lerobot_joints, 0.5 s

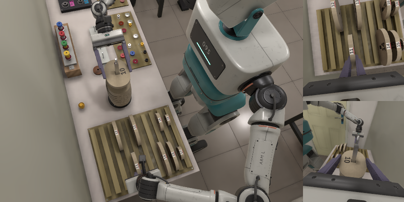R joints 104 67 -123 107 -15 45 -95, 431 -131 232, 5 91 -42, 100 -6 0, 98. L joints 76 54 -94 88 -83 68 117, 484 264 48, -2 -27 -96, -100 6 0, 15. Torso joints 363. Base. Camera 553 338 1057, -23 -33 -92, -92 39 8
{"right_j1.pos": 104.1, "right_j2.pos": 67.4, "right_j3.pos": -122.9, "right_j4.pos": 106.7, "right_j5.pos": -15.5, "right_j6.pos": 45.0, "right_j7.pos": -95.0, "right_grip.pos": 77, "left_j1.pos": 76.5, "left_j2.pos": 54.5, "left_j3.pos": -93.7, "left_j4.pos": 88.2, "left_j5.pos": -83.3, "left_j6.pos": 67.6, "left_j7.pos": 116.8, "left_grip.pos": 12, "t1.pos": 363.4, "forward.pos": 0.0, "left.pos": 0.0, "turn_left.pos": 0.0}

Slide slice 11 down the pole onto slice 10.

{"right_j1.pos": 94.3, "right_j2.pos": 65.3, "right_j3.pos": -120.9, "right_j4.pos": 103.3, "right_j5.pos": -13.5, "right_j6.pos": 42.9, "right_j7.pos": -103.3, "right_grip.pos": 93, "left_j1.pos": 76.5, "left_j2.pos": 54.4, "left_j3.pos": -93.7, "left_j4.pos": 88.2, "left_j5.pos": -83.3, "left_j6.pos": 67.6, "left_j7.pos": 116.8, "left_grip.pos": 8, "t1.pos": 363.6, "forward.pos": 0.0, "left.pos": 0.0, "turn_left.pos": 0.0}
